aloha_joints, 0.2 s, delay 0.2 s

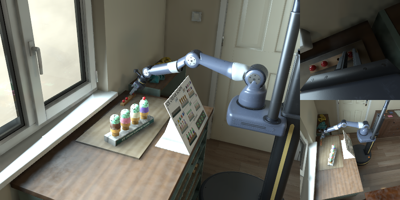R joints 5 89 20 1 35 -1, 858 -70 45, 58 -4 -82, -8 -100 0, 18. Torso joints 575. Base. Camera 26 1608 900, 34 -83 -44, -92 -39 2
[0.090, 1.551, 0.356, 0.013, 0.619, -0.014, 0.17, 0.575, 0.000, 0.000, 0.000]

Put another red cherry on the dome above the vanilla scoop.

[0.086, 1.502, 0.402, 0.009, 0.623, -0.008, 0.15, 0.576, 0.000, 0.000, 0.000]
